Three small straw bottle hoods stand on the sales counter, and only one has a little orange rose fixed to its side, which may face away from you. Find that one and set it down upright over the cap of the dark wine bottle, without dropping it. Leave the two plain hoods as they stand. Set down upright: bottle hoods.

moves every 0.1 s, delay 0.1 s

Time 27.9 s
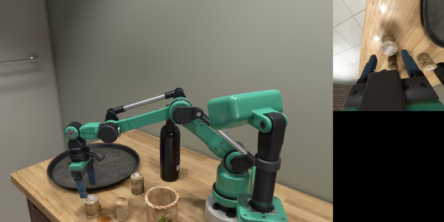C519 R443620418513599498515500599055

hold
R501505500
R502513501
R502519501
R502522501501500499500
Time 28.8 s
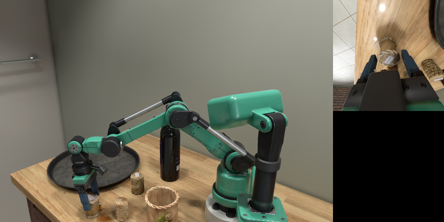C519 R445631418514599498515499599055

R500500500
R500500500500500500496
hold
hold
hold
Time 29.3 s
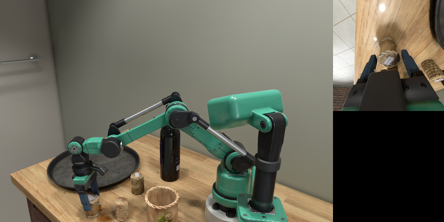C519 R445631418514599498515499599051

R500500500500500500496
hold
R500500500500500500496
hold
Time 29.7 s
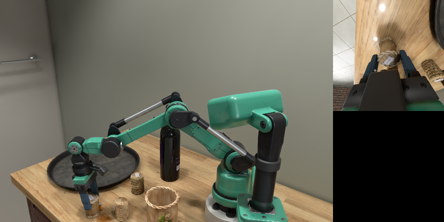C519 R445631418514599498515499599043

R500500500500500500496
hold
R500500500500500500496
hold
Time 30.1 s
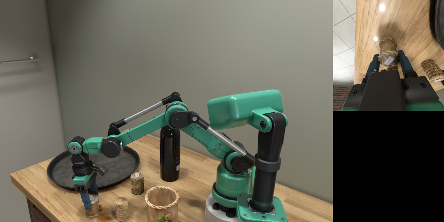C519 R445631418514599498515499599040

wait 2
R500492500
R501482501
R502473502
R503466504
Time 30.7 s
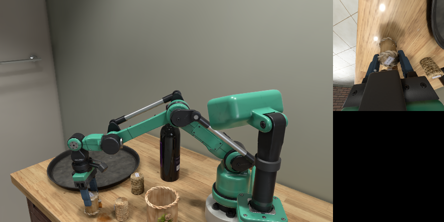C519 R445626419514599498515499599040

R506459508
R509454512
R512453515
R514455517
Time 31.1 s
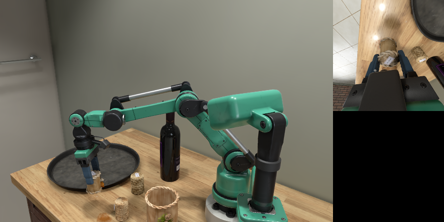C519 R448607423514599498515499599040

R516456520
R518458522
R520461523
R522463525
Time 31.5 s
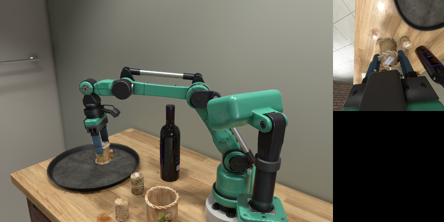C519 R456588432514599498515500599040

R524464527
R525466528
R527468529
R529470530
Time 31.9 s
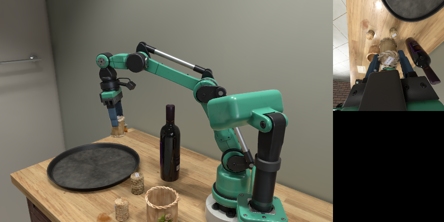C519 R467572444514599498515500599040

R531474529
R533477529
R535481529
R537485528
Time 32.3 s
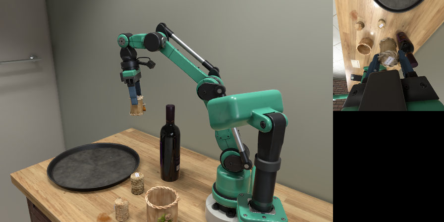C519 R481561456514599498515500599040

R535491522
R530497517
R521500511
R514501507
